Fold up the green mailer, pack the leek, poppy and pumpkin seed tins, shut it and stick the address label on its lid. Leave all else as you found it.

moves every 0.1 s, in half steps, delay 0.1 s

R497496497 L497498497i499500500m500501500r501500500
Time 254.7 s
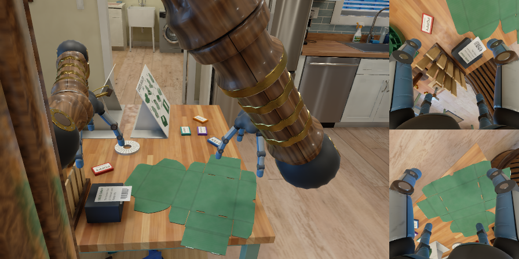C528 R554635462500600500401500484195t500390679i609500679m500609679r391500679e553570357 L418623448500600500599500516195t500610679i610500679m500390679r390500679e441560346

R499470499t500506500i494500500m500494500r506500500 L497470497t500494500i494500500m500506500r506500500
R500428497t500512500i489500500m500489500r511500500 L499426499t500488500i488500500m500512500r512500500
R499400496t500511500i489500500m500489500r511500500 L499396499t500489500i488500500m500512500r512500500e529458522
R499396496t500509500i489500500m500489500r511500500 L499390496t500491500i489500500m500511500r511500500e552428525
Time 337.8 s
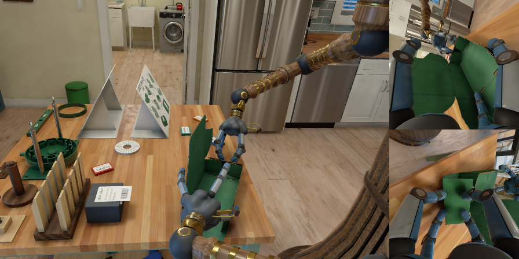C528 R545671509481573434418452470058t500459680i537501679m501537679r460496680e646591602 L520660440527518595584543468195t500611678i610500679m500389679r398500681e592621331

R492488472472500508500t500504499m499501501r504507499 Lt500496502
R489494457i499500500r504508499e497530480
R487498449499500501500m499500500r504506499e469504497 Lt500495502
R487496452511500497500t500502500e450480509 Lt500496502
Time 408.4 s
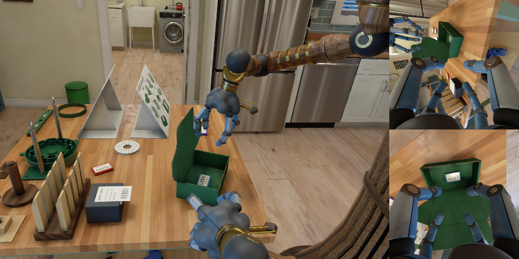C528 R523625482478598500410480462090t500446679i555500679m500555679r445500679e580587573 L517640392487549586575562477070t500544678i544500679m500455679r455500679e626614302

R494408531501518499500e473412518
R482422551501522501500e487378541
R469444569501524501500e505366554
R460464583501526501500e519372551
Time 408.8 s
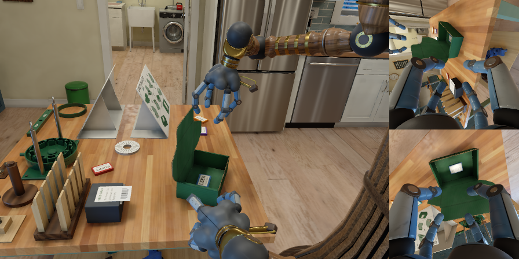C528 R521607490477597505405479475090t500446679i555500679m500555679r445500679e576568578 L517640392487549586575562477070t500544678i544500679m500455679r455500679e626614302

R453476590501528501500e526416541
R453484587501526501500e526464530
R471492556500516500500
R491494522
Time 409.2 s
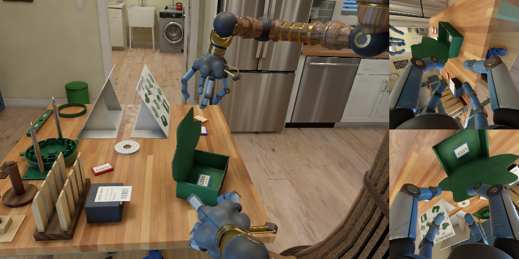C528 R510602509479597510402479495090t500446679i555500679m500555679r445500679e582549588 L517640392487549586575562477070t500544678i544500679m500455679r455500679e626614302

hold
hold
hold
hold
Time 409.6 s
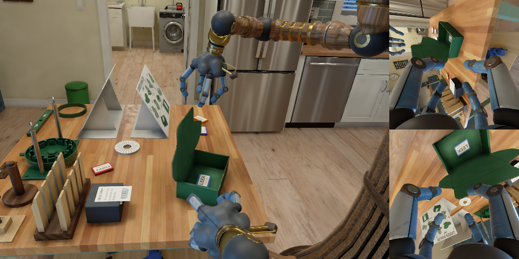C528 R510602510479597511402479495090t500446679i555500679m500555679r445500679e582549589 L517640392487549586575562476070t500544678i544500679m500455679r455500679e626614302

B500498502
B502490509
B504479521
B506468532
